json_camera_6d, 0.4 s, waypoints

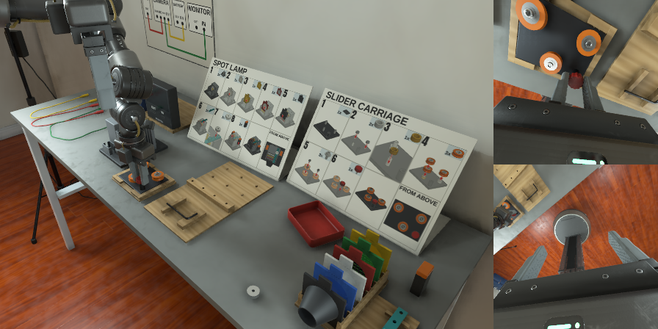R -209 -117 545, 0 83 55, 40 51 -76, 110. L -307 40 1087, 0 83 56, 83 31 -47, 25. Base. Camera 680, 0 -83 -55
{"right": {"position": [-0.209, -0.117, 0.545], "rotation": [0.917, -0.220, 0.332, 0.398, 0.507, -0.765], "gripper": 0.110}, "left": {"position": [-0.307, 0.040, 1.087], "rotation": [0.557, -0.464, 0.689, 0.830, 0.306, -0.465], "gripper": 0.025}, "base": [0.000, 0.000, 0.000]}

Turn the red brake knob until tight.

{"right": {"position": [-0.209, -0.117, 0.545], "rotation": [0.917, -0.220, 0.331, 0.398, 0.507, -0.765], "gripper": 0.110}, "left": {"position": [-0.306, 0.040, 1.088], "rotation": [0.454, -0.496, 0.740, 0.891, 0.252, -0.378], "gripper": 0.040}, "base": [0.000, 0.000, 0.000]}
